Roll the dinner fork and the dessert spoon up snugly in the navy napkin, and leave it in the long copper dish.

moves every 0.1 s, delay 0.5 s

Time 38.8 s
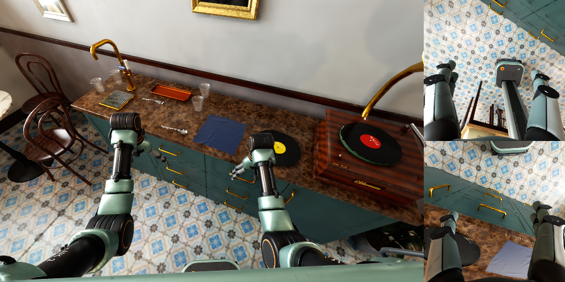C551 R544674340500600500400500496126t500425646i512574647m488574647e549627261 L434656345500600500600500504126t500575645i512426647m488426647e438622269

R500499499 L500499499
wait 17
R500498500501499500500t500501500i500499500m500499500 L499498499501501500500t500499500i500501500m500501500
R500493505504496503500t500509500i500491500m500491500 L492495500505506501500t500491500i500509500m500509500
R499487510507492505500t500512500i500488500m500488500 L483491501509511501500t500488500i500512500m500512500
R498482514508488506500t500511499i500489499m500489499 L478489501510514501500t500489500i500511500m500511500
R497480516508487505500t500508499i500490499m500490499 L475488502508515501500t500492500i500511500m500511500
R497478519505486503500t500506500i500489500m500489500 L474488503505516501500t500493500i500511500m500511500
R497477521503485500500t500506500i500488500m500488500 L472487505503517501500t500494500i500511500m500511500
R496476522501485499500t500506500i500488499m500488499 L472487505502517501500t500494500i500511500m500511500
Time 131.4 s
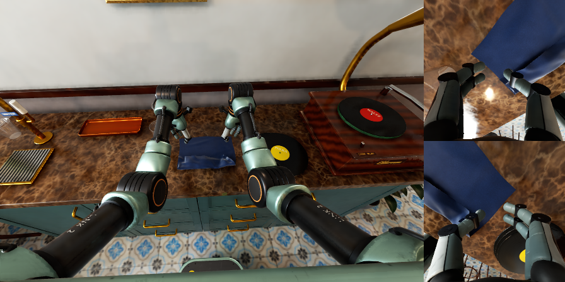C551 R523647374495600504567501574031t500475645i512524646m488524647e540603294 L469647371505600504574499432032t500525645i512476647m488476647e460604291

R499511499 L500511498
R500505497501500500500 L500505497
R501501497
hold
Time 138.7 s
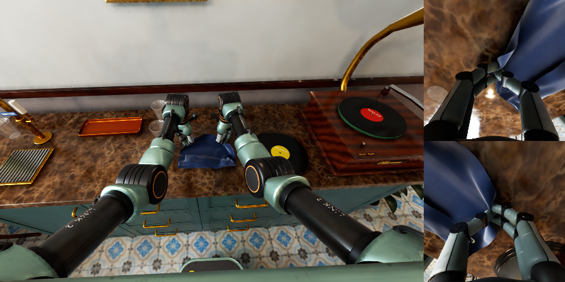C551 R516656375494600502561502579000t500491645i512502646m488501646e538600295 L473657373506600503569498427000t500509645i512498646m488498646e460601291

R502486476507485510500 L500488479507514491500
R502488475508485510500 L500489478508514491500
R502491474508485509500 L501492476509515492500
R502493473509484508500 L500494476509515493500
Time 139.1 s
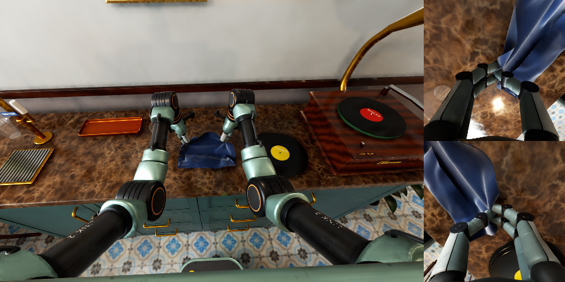C551 R516647370479598507546503589000t500491645i512502646m488501646e539608290 L473649368520598509554497416000t500509645i512498646m488498646e458608286

R502498472509484507500 L500498476509515494500
R502503472509484506500 L500501476509516495500
R502507470509484505500 L500505474510516496500
R502511470510483503500 L501508474510516497500
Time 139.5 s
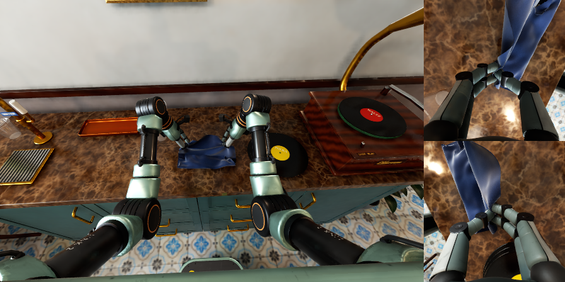C551 R517642360463592511525498597000t500492645i512502646m488502646e543616280 L474644360535593514535501406000t500509645i512498646m488498646e455616278

R502515471509483502500 L501513473509516498500
R501519473508485501500 L501516474508516499500
R501524475506486500500 L501521476507515500500
R501527478505487499500 L501524478505514501500
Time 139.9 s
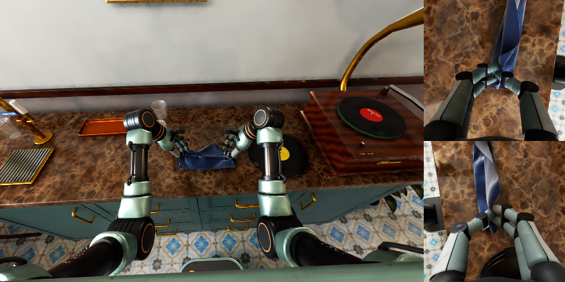C551 R517642347451586514500484599000t500492645i512502646m488502646e547625266 L474644349547587518511515402000t500508645i512498646m488498646e451624265

R501523483503490499500 L500522482504512502500
R501518487502492499500 L500517487503509501500
R501510492 L500509492
hold
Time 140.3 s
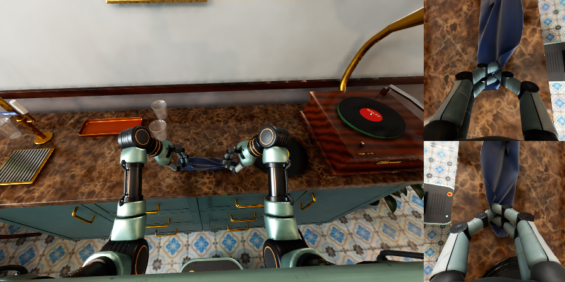C551 R518649337447584513481473594000t500492645i512502646m488502646e549628257 L475649340552584518491526404000t500508645i512499646m488498646e449628256

R500500499501500500500 L500499499500500501500
R500499499
L501499499
hold
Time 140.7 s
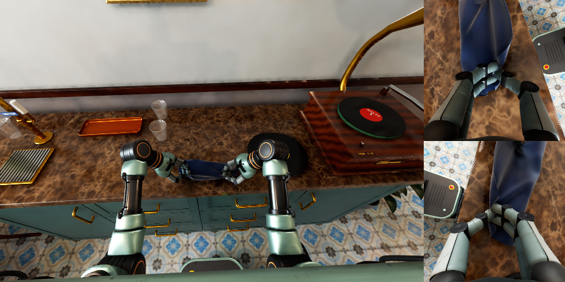C551 R518658330446584509467469589000t500492645i512502646m488502646e551630249 L475658333553584514476531408000t500508645i512498646m488498646e448630248

hold
hold
hold
hold
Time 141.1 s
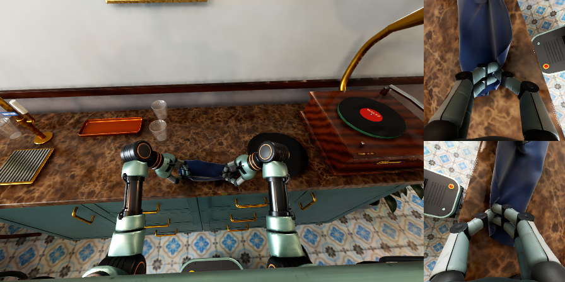C551 R518658330446584509467469589000t500492645i512502646m488502646e550630248 L475658333552584514475531408000t500508645i512499646m488498646e448630248

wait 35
Lt500480489
Rt500514492i500491494m500491494 Lt500486492i500509494m500508495
Rt500500498i500505499m500505499 Lt500499498i500495499m500495499
Rt500490500i500515500m500515500 Lt500510500i500484500m500485500
Rt500487501i500516501m500517501 Lt500513501i500483501m500484501
Rt500488502m500514501 Li500486501m500487502
Rt500495501i500506501m500507501 Lt500505501i500494501m500494501
Ri500501500m500502500
hold
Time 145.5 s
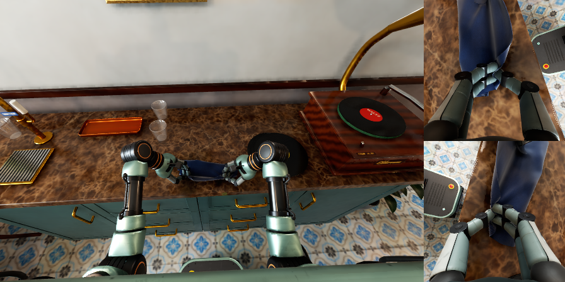C551 R518658330446584509467469589000t500492644i512504646m488503646e550630248 L475658333552584514475531408000t500508644i512497646m488497645e449630248

hold
hold
hold
R500499500
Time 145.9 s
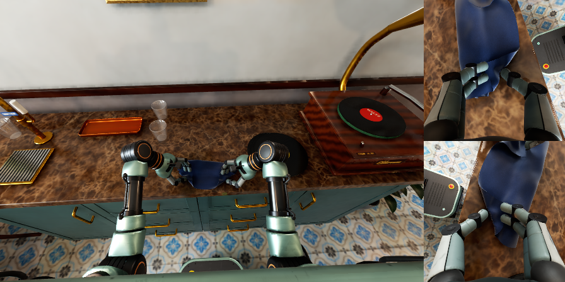C551 R518658330446584509467469589022t500480645i512519646m488519647e550631248 L475658333552584514475531408022t500520645i512481647m488481647e449630248

L500500500
hold
R501500499
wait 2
R503493499t500497500i500504500m500504500 L497493498501500500500t500503500i500497500m500497500
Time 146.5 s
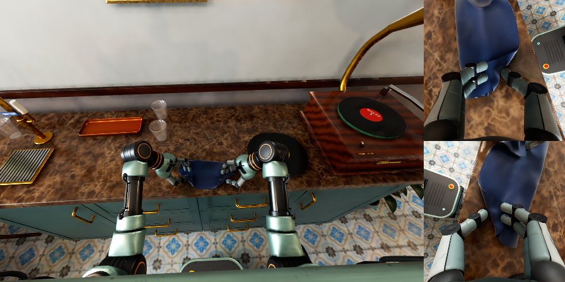C551 R518658330446584509467469589022t500479646i512519646m488519646e550630248 L475659333552584514475531408023t500520646i512481647m488481647e449630248

R508485500501500500500t500488500i500512500m500512500 L492486499t500511500i500489500m500489500
R513478504502501499500t500481500i500520500m500520500 L487478502502499501500t500519500i500481500m500481500
R515476509501502497500t500480500i500520500m500520500 L485475507501498502500t500520500i500480500m500480500
R513480523499506494500 L487480519498495506500
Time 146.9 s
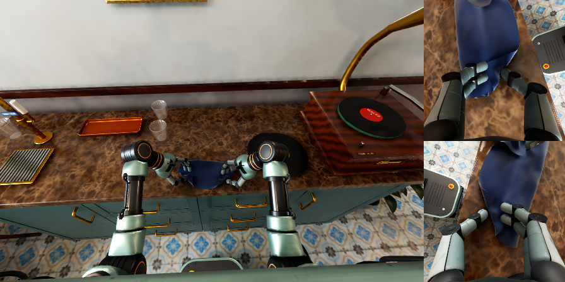C551 R518658330446584509467469589022t500479646i512519646m488519646e551631248 L475659333552584514475531408023t500520646i512481647m488481647e449630248

R509488536496509490500 L491488532495491509500m500492500
R506494544494511488500 L494493540494489511500
R504497544494511488500 L496497539493490512500
R504497544495511487500 L496497538493490512500
